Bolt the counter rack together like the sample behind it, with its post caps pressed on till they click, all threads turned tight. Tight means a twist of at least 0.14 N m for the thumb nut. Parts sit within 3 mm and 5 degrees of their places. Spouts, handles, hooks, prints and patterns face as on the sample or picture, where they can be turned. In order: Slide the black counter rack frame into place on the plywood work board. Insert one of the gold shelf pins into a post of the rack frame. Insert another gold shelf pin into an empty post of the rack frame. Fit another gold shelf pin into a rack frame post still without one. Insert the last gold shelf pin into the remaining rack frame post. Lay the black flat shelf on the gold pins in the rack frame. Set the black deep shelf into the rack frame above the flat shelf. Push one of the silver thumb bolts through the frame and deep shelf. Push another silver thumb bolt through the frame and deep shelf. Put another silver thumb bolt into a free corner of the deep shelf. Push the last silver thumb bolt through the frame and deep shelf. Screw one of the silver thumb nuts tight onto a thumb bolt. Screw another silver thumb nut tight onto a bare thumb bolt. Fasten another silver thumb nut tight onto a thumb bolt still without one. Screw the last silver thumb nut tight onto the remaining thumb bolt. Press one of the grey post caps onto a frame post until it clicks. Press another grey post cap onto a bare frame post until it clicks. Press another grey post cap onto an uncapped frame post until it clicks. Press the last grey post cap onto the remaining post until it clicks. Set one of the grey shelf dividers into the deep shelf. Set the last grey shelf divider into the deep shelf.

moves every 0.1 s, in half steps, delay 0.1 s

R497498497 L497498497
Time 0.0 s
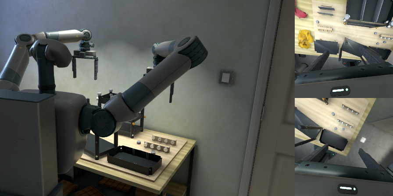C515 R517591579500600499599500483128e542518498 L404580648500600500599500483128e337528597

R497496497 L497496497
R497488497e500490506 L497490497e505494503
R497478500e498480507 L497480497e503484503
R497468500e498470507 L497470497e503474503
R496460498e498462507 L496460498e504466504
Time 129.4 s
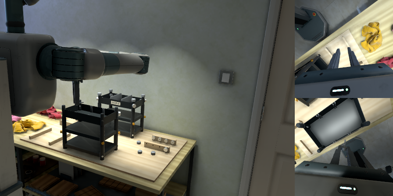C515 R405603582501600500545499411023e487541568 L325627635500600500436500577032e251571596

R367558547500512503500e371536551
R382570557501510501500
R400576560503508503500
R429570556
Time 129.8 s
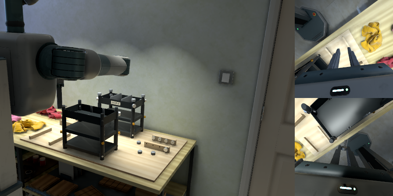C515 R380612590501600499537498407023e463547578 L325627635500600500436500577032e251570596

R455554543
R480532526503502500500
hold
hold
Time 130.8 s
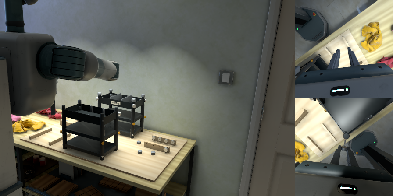C515 R370623598500600500534500406023e452553580 L325627635500600500436500577032e251570595

hold
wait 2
R501496499500498500500
R506494500
R510494502
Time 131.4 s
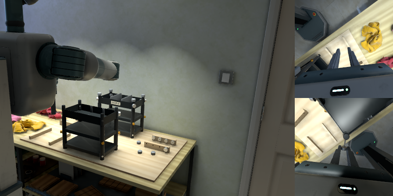C515 R370623599500600500535500406023e452553580 L325627635500600500436500577032e251570596

R513496502
R514498501
R514498501
R514498501
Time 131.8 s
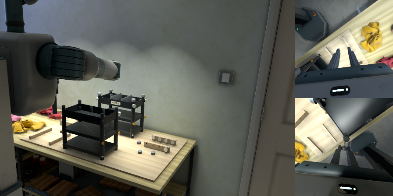C515 R372623600500600500535499406023e454553579 L325627635500600500436500577032e251570596

R513498502
R513498502
R514496501
R514496501
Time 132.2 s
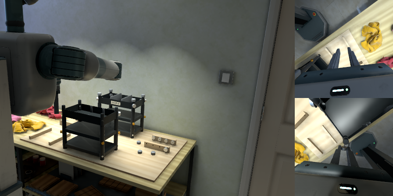C515 R374623600500600500535500406023e456553579 L325627635500600500436500577032e251570596

R514498501
R514498501
R515498502
R515498502
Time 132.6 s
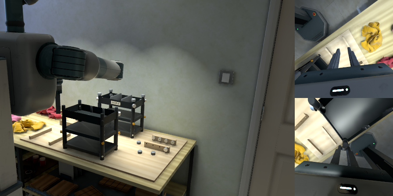C515 R376623601500600500535500406023e458553579 L325627635500600500436500577032e251570596

R513498502
R508498500
hold
hold
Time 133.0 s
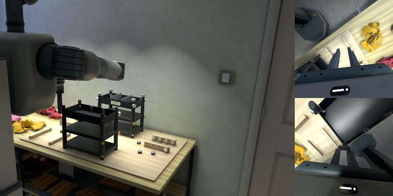C515 R379623602500600500535500406023e460553578 L325627635500600500436500577032e251570595

R502498496500500500511
hold
hold
R496490496
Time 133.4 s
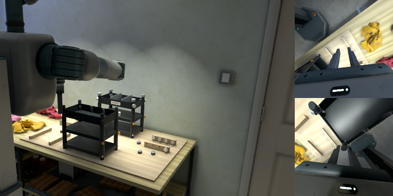C515 R379623602500600500535499406034e460553578 L325627635500600500436500577032e251570595

R488478492
R484462491
R485448492
R506436500501498499500e503458506
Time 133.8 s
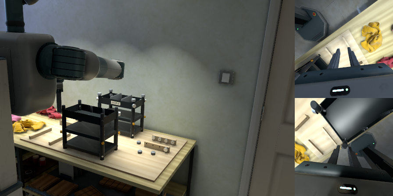C515 R377620601500600500535499406034e458551579 L325627635500600500436500577032e251570595

R532428512501496499500e523446501
R570428524503492500500e553448490
R603430534504488499500
R627442539504484499500
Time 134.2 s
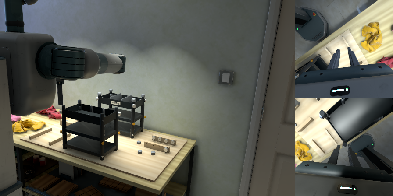C515 R381608603501600500537500407034e462543579 L325627635500600500436500577032e251570596

R641456540504482496500
R645472539504478496500
R648486536506476495500
R650500532506476495500
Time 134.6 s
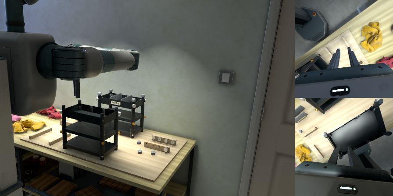C515 R404600612502600503547502412034e480537573 L325627635500600500436500577032e251570595

R651510528507476493500
R653520521507474493500e584504438
R652528517507474493500e582508432
R650538511505474493500e577512430 Le504504502
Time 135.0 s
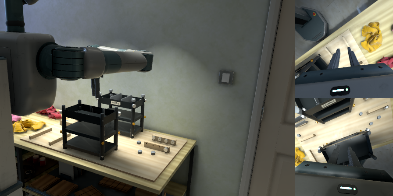C515 R431601618504600508560504420034e497537562 L325627635500600500436500577032e250570595

R647546505505476493500e570516432
R644554499506476492500
R643556498506476492500
R639564490505478493500
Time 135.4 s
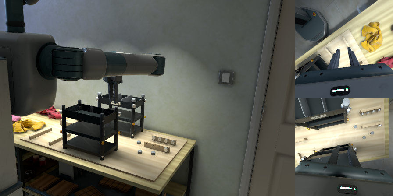C515 R457609620506599512572504431034e511539550 L325627635500600500436500577032e250571595

R637572485505478493500
R631578479505480493500e545532427
R629580476505482493500e539530430
R625584471505482493500e533534432
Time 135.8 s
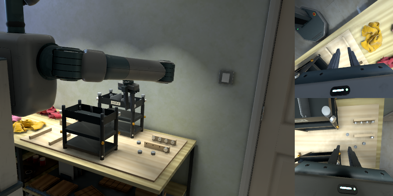C515 R481622619507599515581503441034e520545537 L325627635500600500436500577032e250571595

R622590468505484493500e529538434
R618592464504486496500e525538438
R614594459504488496500e520538442
R611596456503488495500e516536446
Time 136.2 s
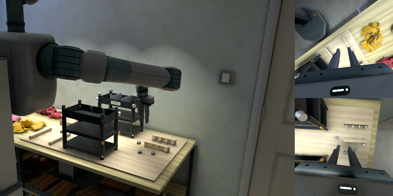C515 R503638614509598518587502450034e526551525 L325627635500600500436500577032e250570595

R606598453503490495500
R600598450502492496500
R595598450503494497500
R576584456
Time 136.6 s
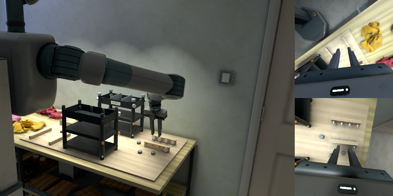C515 R522655607510597520590500456034e529558515 L325627635500600500436500577032e250570595

R557564465501498499500
R532538479
R516516488
hold
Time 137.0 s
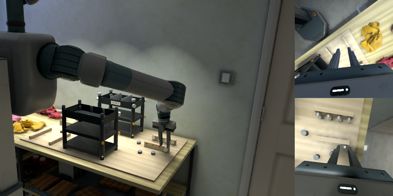C515 R534668601510597521591500458034e529564511 L325627634500600500436500577032e250570595

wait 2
R499498499
hold
R497498500
R496498498
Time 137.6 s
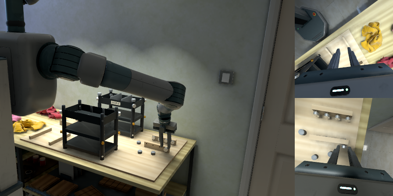C515 R534669600510597521591500458034e529564510 L325627635500600500436500577032e250570595

hold
hold
R499498499
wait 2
R500506500
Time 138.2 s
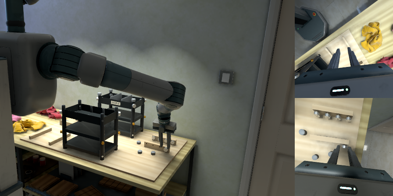C515 R534669601510597521591500458034e529564510 L325627635500600500436500577032e250570595

R504520502
R504530502
R504530504501498499500
R503522503
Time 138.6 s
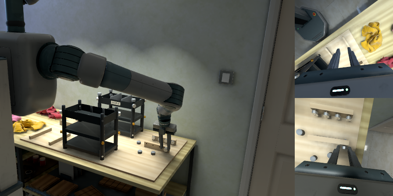C515 R535673601510597521591500458034e528566512 L325627635500600500436500577032e250570595

R501512499501500499466
hold
hold
hold
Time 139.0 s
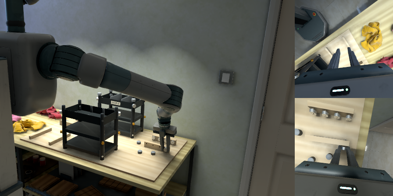C515 R535675602510597522591500458023e527568512 L325627635500600500436500577032e250570595

hold
R495498491e501494501
R488498478
R483500467
R480500459
R467496449497496503500
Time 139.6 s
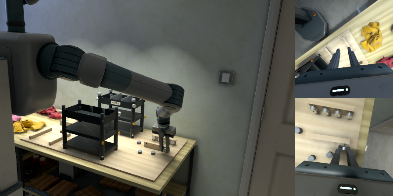C515 R534675599511597522591499458023e528567510 L325627635500600500436500577032e250570595

R451488436497488505500
R426470429495480510500
R402450424494474511500e523466447
R384432427492470515500e522458453
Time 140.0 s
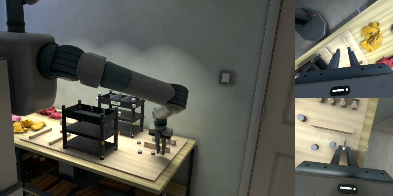C515 R526673589507598521593501463023e532565502 L325627635500600500436500577032e250570595

R376422431492468515500e519458459
R375418435493466517500e515464465
R374414438493466517500e513462472
R374412441495466518500
